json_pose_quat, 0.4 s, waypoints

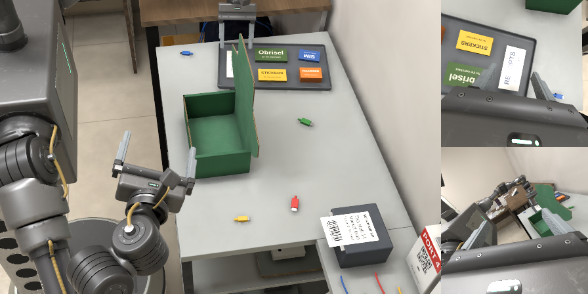R 323 -284 372, 22 97 -7, 93 -23 -27, 110. L 585 322 73, -10 -54 -83, -99 17 0, 74. Base. Camera 326 -899 1120, 11 62 -78, 99 -16 1
{"right": {"position": [0.323, -0.284, 0.372], "rotation": [0.495, -0.629, -0.372, -0.469], "gripper": 0.110}, "left": {"position": [0.585, 0.322, 0.073], "rotation": [0.221, 0.617, -0.733, 0.184], "gripper": 0.074}, "base": [0.000, 0.000, 0.000]}

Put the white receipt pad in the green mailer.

{"left": {"position": [0.582, 0.305, 0.037], "rotation": [0.219, 0.616, -0.733, 0.187]}}
